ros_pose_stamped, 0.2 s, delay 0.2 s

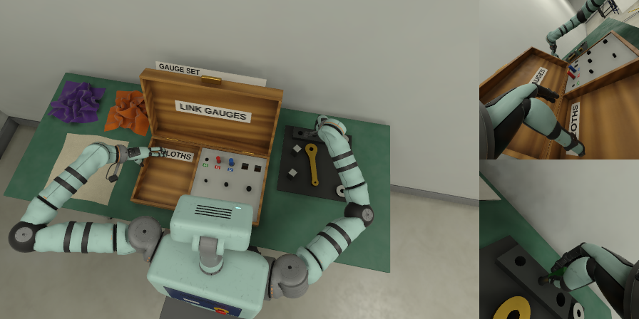R 686 -256 78, 0 0 -100, 100 7 0, 6, tips 12 31 104, 18 48 105, 3 50 105. L 381 329 127, 15 -21 -97, -57 78 -26, 81, tips 13 10 103, 18 -89 104, 3 -90 105. Base. Camera 96 -82 1107, 35 9 -93, 25 -97 0
right_pose: {position: {x: 0.6861, y: -0.2557, z: 0.0779}, orientation: {x: -0.683, y: -0.730, z: 0.000, w: 0.002}}
right_gripper: {position: 0.0057}
right_thumb: {thumb_x: 0.0124, thumb_y: 0.0306, thumb_z: 0.1042}
right_index: {index_x: 0.0180, index_y: 0.0480, index_z: 0.1051}
right_middle: {middle_x: 0.0029, middle_y: 0.0498, middle_z: 0.1051}
left_pose: {position: {x: 0.3807, y: 0.3293, z: 0.1274}, orientation: {x: -0.308, y: 0.943, z: -0.123, w: 0.039}}
left_gripper: {position: 0.0806}
left_thumb: {thumb_x: 0.0127, thumb_y: 0.0104, thumb_z: 0.1033}
left_index: {index_x: 0.0178, index_y: -0.0890, index_z: 0.1043}
left_middle: {middle_x: 0.0034, middle_y: -0.0895, middle_z: 0.1052}
base: {forward: 0.0000, left: 0.0000, turn_left: 0.000}

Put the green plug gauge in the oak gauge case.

right_pose: {position: {x: 0.6859, y: -0.2564, z: 0.1090}, orientation: {x: -0.683, y: -0.730, z: 0.000, w: 0.002}}
right_gripper: {position: 0.0000}
right_thumb: {thumb_x: 0.0139, thumb_y: 0.0419, thumb_z: 0.1004}
right_index: {index_x: 0.0176, index_y: 0.0402, index_z: 0.1022}
right_middle: {middle_x: 0.0033, middle_y: 0.0457, middle_z: 0.1036}
left_pose: {position: {x: 0.3809, y: 0.3293, z: 0.1274}, orientation: {x: -0.308, y: 0.943, z: -0.123, w: 0.039}}
